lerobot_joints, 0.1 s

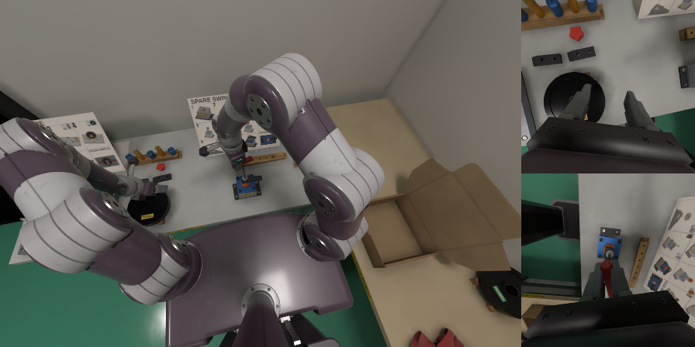R joints -31 18 30 99 -1 33 105, 376 2 268, 0 -1 -100, 96 29 0, 17. L joints 35 24 44 102 98 19 28, 395 335 172, 36 -14 -92, -35 -94 1, 60. Torso joints 903. Base. Camera 4 -11 899, 45 -9 -89, -20 -98 0
{"right_j1.pos": -31.4, "right_j2.pos": 17.9, "right_j3.pos": 29.8, "right_j4.pos": 99.0, "right_j5.pos": -0.9, "right_j6.pos": 33.4, "right_j7.pos": 105.3, "right_grip.pos": 18, "left_j1.pos": 34.8, "left_j2.pos": 24.1, "left_j3.pos": 43.8, "left_j4.pos": 101.6, "left_j5.pos": 97.8, "left_j6.pos": 18.9, "left_j7.pos": 28.5, "left_grip.pos": 64, "t1.pos": 903.1, "forward.pos": 0.0, "left.pos": 0.0, "turn_left.pos": 0.0}

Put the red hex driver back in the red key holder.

{"right_j1.pos": -31.8, "right_j2.pos": 17.3, "right_j3.pos": 30.1, "right_j4.pos": 99.6, "right_j5.pos": -1.6, "right_j6.pos": 32.8, "right_j7.pos": 102.8, "right_grip.pos": 0, "left_j1.pos": 34.9, "left_j2.pos": 24.1, "left_j3.pos": 43.9, "left_j4.pos": 101.6, "left_j5.pos": 97.9, "left_j6.pos": 18.9, "left_j7.pos": 28.4, "left_grip.pos": 64, "t1.pos": 903.2, "forward.pos": 0.0, "left.pos": -0.2, "turn_left.pos": 0.0}
